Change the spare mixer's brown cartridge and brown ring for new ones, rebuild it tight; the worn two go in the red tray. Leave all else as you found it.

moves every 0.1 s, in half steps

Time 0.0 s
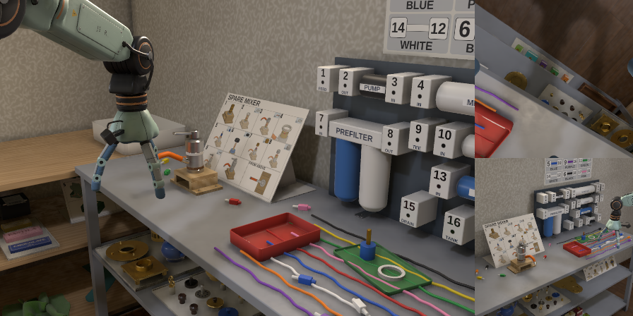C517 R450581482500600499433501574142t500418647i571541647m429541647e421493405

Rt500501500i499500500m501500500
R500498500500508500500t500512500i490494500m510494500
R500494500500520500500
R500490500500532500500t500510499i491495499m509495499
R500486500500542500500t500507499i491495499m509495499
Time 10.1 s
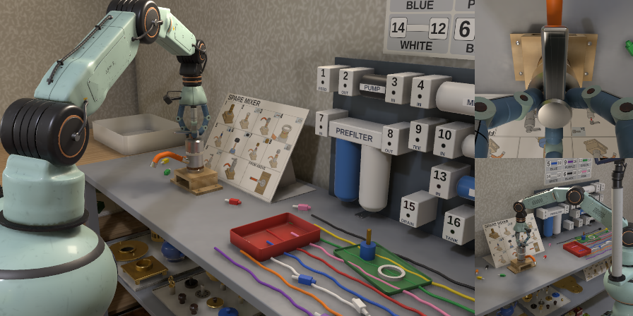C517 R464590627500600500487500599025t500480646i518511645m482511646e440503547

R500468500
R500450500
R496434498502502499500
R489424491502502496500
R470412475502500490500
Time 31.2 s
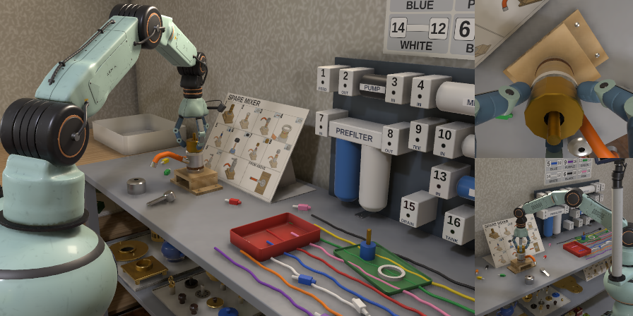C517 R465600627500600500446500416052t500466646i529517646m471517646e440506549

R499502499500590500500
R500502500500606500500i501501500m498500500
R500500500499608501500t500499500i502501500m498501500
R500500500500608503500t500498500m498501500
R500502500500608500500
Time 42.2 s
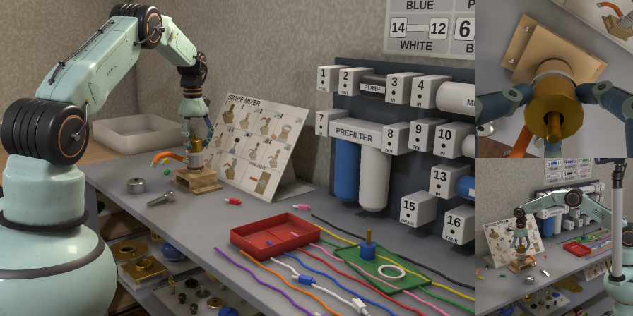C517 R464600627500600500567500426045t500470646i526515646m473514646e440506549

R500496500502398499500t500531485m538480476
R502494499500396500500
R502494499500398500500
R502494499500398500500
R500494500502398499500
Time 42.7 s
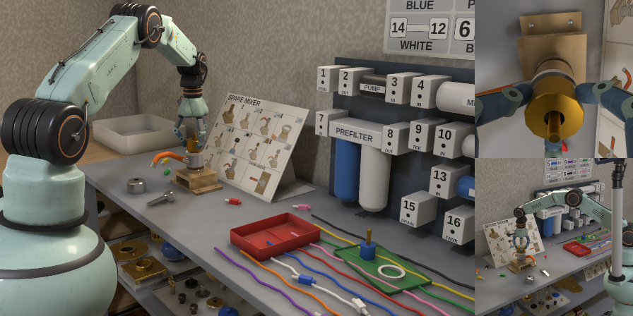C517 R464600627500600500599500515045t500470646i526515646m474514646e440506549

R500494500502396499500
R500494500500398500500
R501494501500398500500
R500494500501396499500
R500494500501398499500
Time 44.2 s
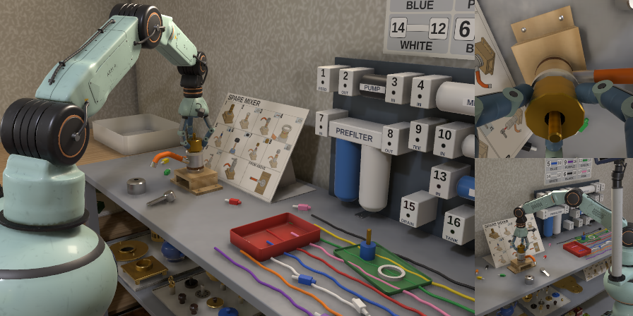C517 R465600627500600500400500506045t500470646i527515646m474515646e440506549

R499494499501396499500
R499494499500398500500
R499494499500398500500
R500494497501398499500
R500494497501406499500
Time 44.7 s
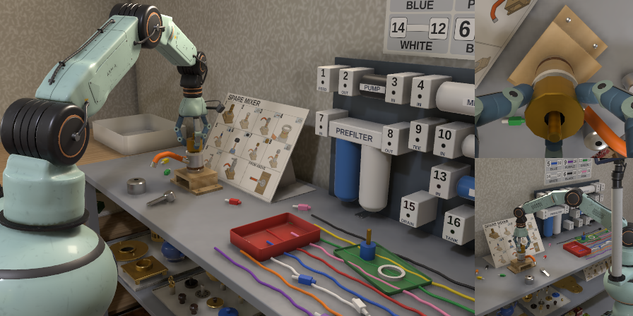C517 R464599627500600500439500421045t500470646i527515646m474515646e440506549

R502494499500442500500
R502494499500480500500
hold
hold
R500496497t500516494i479488491m521489491
R500498497500504500500t500499500i499500500m501500500
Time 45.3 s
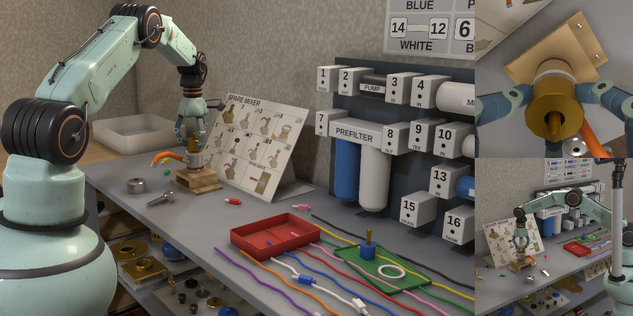C517 R464599627500600500453500412045t500470646i527515646m474515646e440506549

R502500499500510500500t500498500i502501500m498501500
R502500499500522500500t500497500i503502500m497502500
R500500500500556500500t500495500i504503500m496502500
R500502500500590500500t500495500m496502500
R500502500501606501500
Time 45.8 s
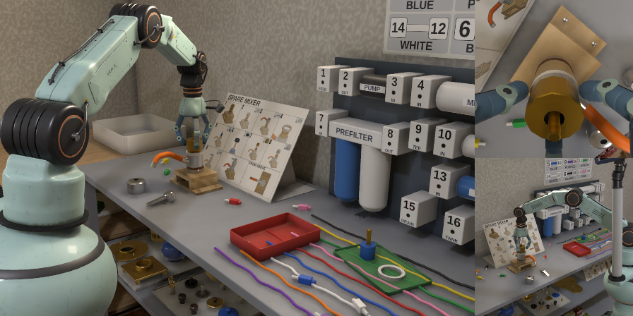C517 R465599627500600500428500431055t500465646i531518646m469518646e440506549

R499500499501608501500
R499500499499608501500i501500500
R500500500499608501500
R500500500500610500500
R500500500500610500500
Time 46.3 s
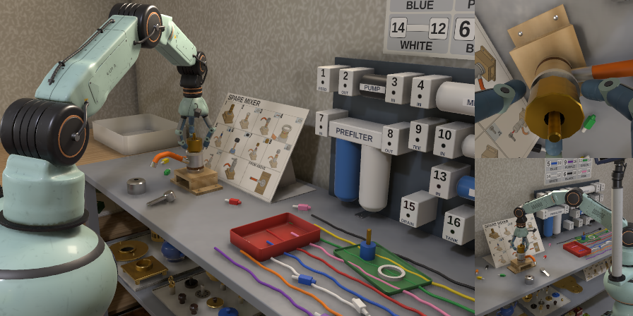C517 R465599627500600500407500537060t500462646i532519646m467519646e440506549

R500500500500608503500
R500500500500608503500
R500500500500608500500
R500500500500608500500
R500500500499608501500
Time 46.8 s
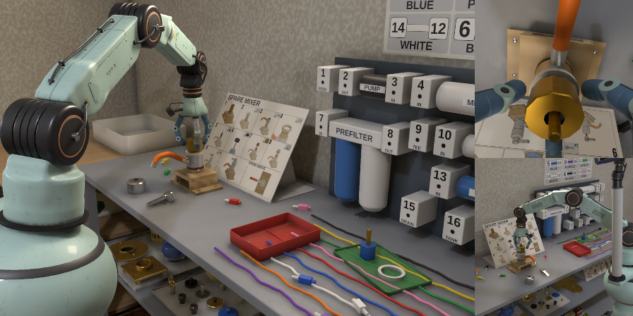C517 R464599627500600500484500599060t500462646i532519646m467519646e440506549

R500500500498610501500
R500500500500610500500
R500500500501608501500
R500500500501608501500
R500500500500608500500
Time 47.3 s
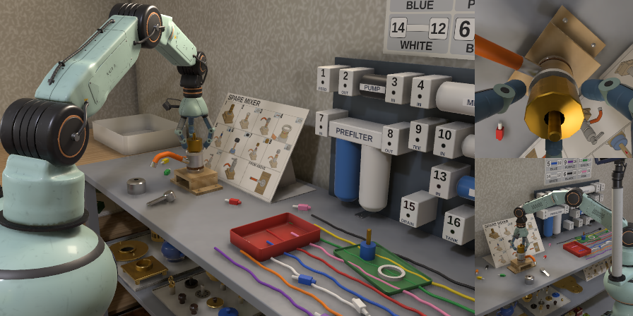C517 R464599627500600500570500571060t500462646i532519646m467519646e440506549

R500500500500608500500
R500500500500610500500
R500500500500608500500
R500500500501608501500
R500500500501608501500
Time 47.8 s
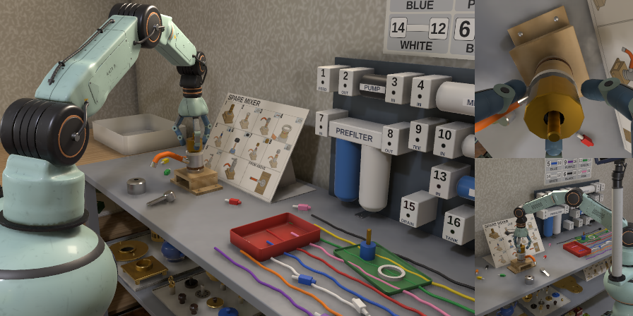C517 R464599627500600500594500466060t500462646i532519646m467519646e440506549

R500500500498608501500
R500500500499610501500
R500500500500608500500
R500498500500608500500
R500500500500602500500
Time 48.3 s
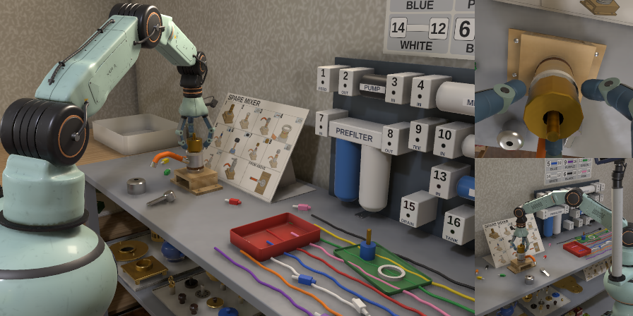C517 R464599627500600500518500402060t500462646i532519646m467519646e440506549

R500500500500564500500
R500500500
hold
hold
R500500500500496500500t500511500i490495500m510494500
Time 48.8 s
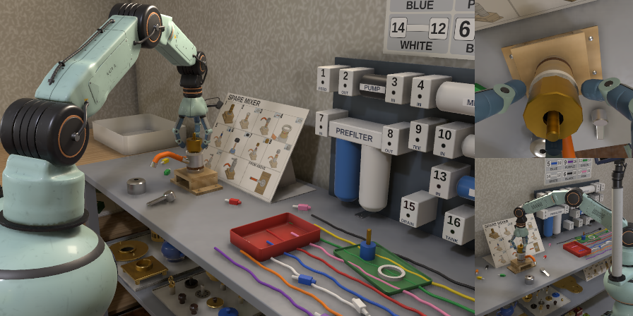C517 R464599627500600500490500400060t500462646i532519646m467519646e440506549

R500500500500488500500
R500500500500452500500t500502500i497498499m504498499
R500500500500416500500t500511496i486491494m515491493
R500500500500402500500t500523489i472483484m530483483
R500498500501398499500t500530485i464479477m537479477
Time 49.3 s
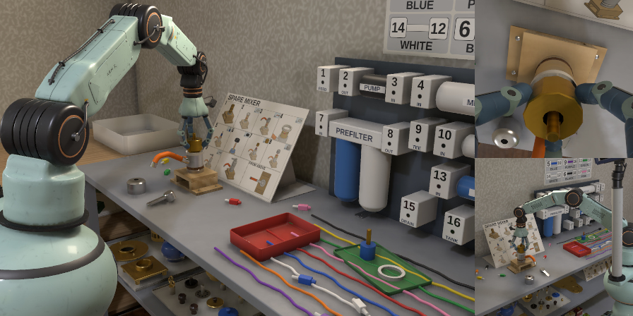C517 R464599627500600500534500406046t500469646i526516646m473515646e440506549

R500496500501398499500i466479477m536480477
R500494500500398500500i466479478
R500494500500396500500
R500494500502396499500
R500494500502398499500
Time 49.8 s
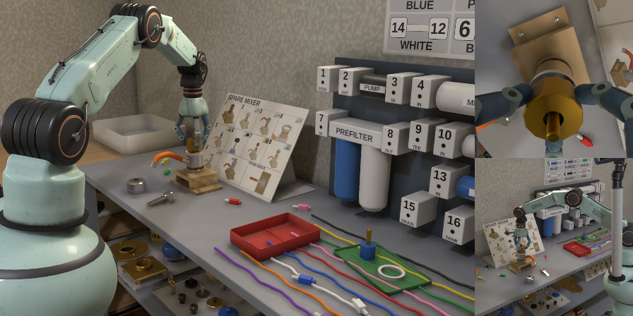C517 R464599627500600500599500486045t500470645i525515645m473515646e440506549

R502494499500398500500
R502494499500396500500
R502494499502396499500
R502494499502398499500
R502494499500398500500
